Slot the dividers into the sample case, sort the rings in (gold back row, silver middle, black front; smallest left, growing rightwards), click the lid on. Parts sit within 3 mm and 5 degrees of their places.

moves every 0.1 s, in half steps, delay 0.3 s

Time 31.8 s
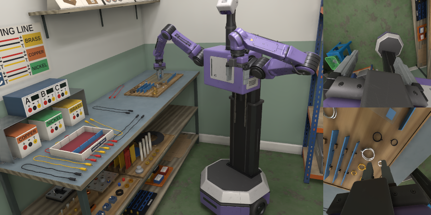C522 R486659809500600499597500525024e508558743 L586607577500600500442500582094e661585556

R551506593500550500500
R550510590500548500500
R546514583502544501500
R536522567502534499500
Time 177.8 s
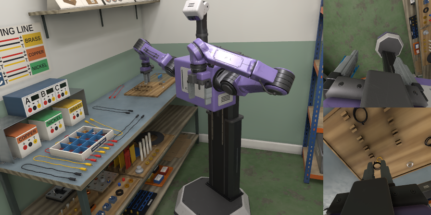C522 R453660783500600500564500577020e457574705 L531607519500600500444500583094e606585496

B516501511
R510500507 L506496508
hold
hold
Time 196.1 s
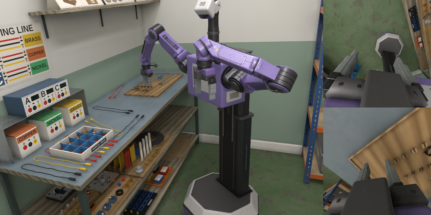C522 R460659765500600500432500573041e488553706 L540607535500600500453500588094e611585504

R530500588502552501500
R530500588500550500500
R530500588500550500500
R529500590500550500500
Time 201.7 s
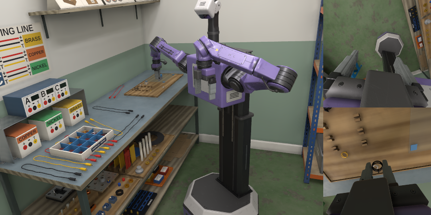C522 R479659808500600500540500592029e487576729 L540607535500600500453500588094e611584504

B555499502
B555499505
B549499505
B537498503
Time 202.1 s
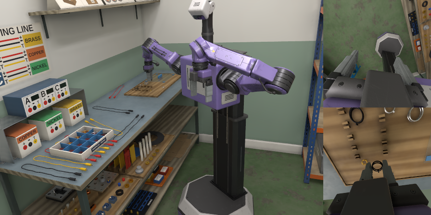C522 R459659796500600500536500593029e470576718 L532607526500600500450500586094e604585498

B522498500
hold
hold
hold
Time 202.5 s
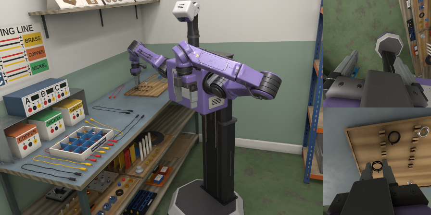C522 R438659783500600500534500594029e450576705 L517608515500600500447500585094e590584489

hold
hold
hold
hold
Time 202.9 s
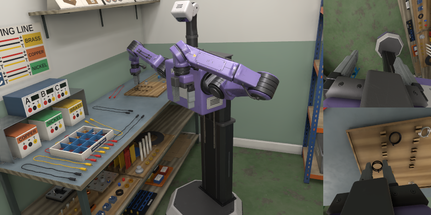C522 R437660783500600500534500594029e449576705 L514607514500600500448500585094e587584487

hold
hold
hold
R492498472500494500500 B500500500
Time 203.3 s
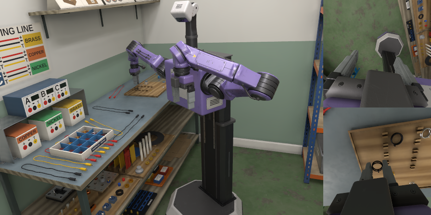C522 R436659782500600500534500594029e449576704 L514607514500600500447500585094e587584488

R484498443500488500500
R474498408500482500500
R467498383500478500500
R460498369500474500500
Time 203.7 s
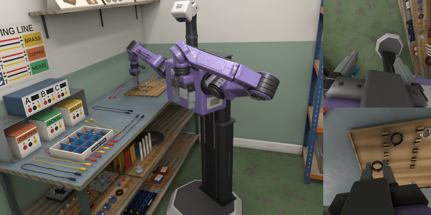C522 R435659781500600500533500594029e449576704 L514607514500600500447500585094e588584488

R460500362498474499500e476450394
R459500360499472498500
R461500359499472498500
R460500358498472499500
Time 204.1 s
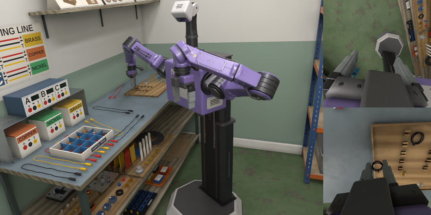C522 R430659765499600501523500597029e444567691 L515607514500600500447500585094e588584488

R459500360498472499500
R459500360498472499500
R459500360498472499500e512476399
R459500360498472499500e516480400
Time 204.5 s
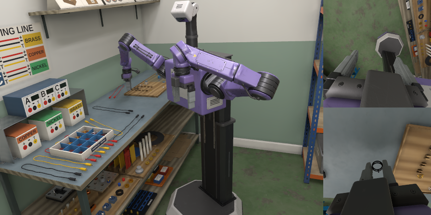C522 R424659742500600501507499600029e442559673 L514607514500600500447500585094e588584488

R459500360498472499500e519484403
R459500360498472499500e526486408
R460500358498472499500e529488411
R461500359498472499500e533492414
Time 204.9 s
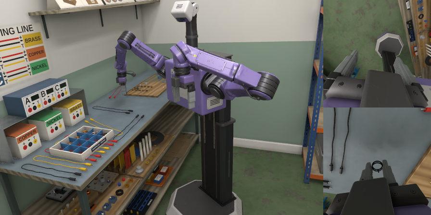C522 R417659720500600501491499600029e444555657 L515607514500600500447500585094e588584488

R463498359498472499500e536494417
R466500358498472499500e538498422
R466500358498474499500e540500424
R468500357498474501500e542502429
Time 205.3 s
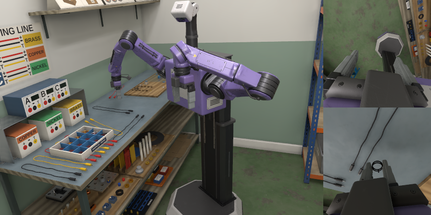C522 R411659697500600501476499597029e448553642 L515607514500600500447500585094e588584488

R470498357498472501500
R473498356498472499500e540498450
R475498355498472499500e538488472
R475500355498472499500e531480493
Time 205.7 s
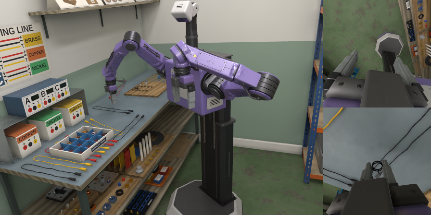C522 R407659677500600501463500593029e455553629 L515607514500600500447500585094e588584488

R475500355498472501500e523478507
R477498355499472502500e513482512
R477498355499472502500e506490508
R478496353498472501500e499500502
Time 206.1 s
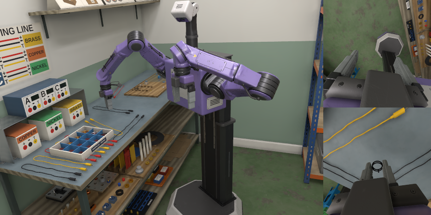C522 R402659650501600501447500585029e461552622 L515607514500600500447500585094e588584488

R480498354498474499500e495512490
R479498356498474499500e487518488
R481500356498472499500e483526480
R479500356498472499500e478530483
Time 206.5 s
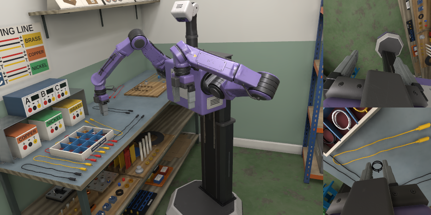C522 R399659627500600501434499576029e463550623 L515607514500600500447500585094e588584488

R481500356500472500500e476538476
R481502356499472502500e472546477
R480502358499474502500e468554474
R481506364498474501500
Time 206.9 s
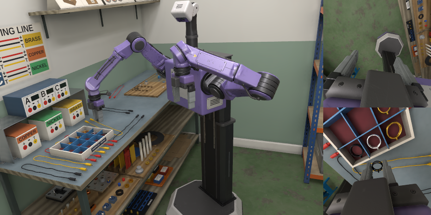C522 R396659603500600500424500564029e461554620 L515607514500600500447500585094e588584488

R480510373498476499500
R484516387498478499500
R487522404498482501500
R491530428498486501500
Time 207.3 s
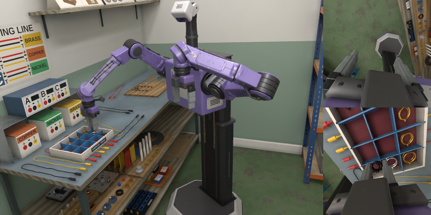C522 R392660580500600501415500552029e456563616 L515607514500600500447500585094e588585488

R494536452
R497528474
R497516489
hold
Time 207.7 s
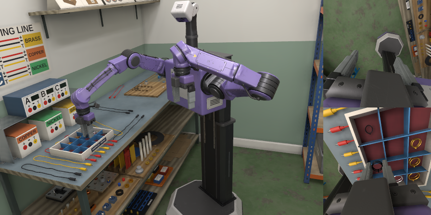C522 R390662565500600500410500543029e452575610 L514607514500600500447500585094e588584488

R500502500
hold
hold
R500518500
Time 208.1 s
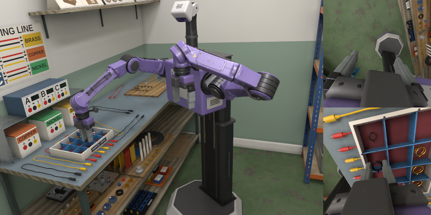C522 R390666560500600500409500541029e450580609 L514607514500600500447500585094e588584488

R500534500
R500548500
R500550500
R500546500
R499538502
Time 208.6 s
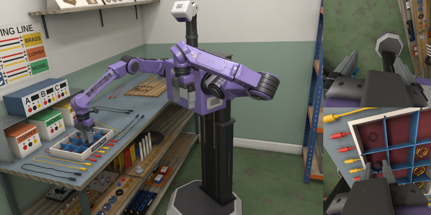C522 R390669560500600500409500541029e450581609 L515607514500600500447500585094e588584488

R499524502
hold
hold
hold
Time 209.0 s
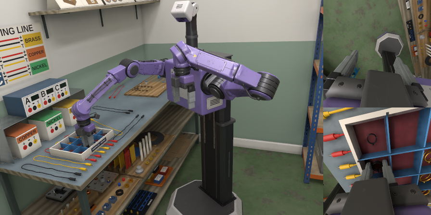C522 R390675560500600500409500541029e449586608 L514607514500600500447500585094e588584488

R500502500502500501510
R500502500502500501506
hold
R500498500500500500500
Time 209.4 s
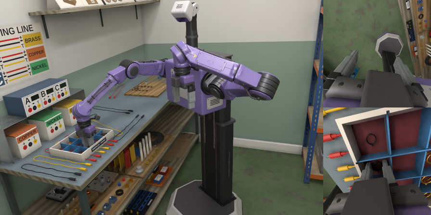C522 R390677560500600500409500541029e449587608 L515607514500600500447500585094e588584488

R500492500
R500480500
R500464500
R500448500
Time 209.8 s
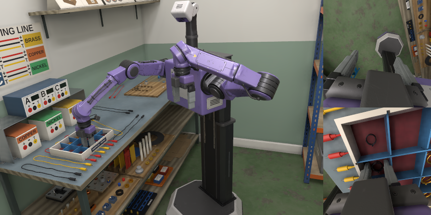C522 R390678560500600501409500541035e449587608 L515607514500600500447500585094e588584488

R502436513500504500500
R504428535500510500500
R507432565500516500500e516408536
R512444600500522500500
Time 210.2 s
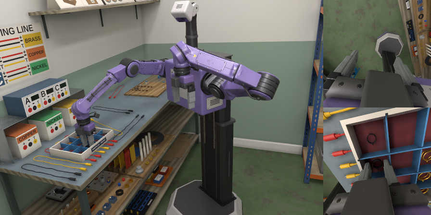C522 R390674560500600500409500541035e449584608 L514607514500600500447500585094e588584488

R516462626501524498500
R518478639501526498500
R518488646501528498500
R518496646501528498500
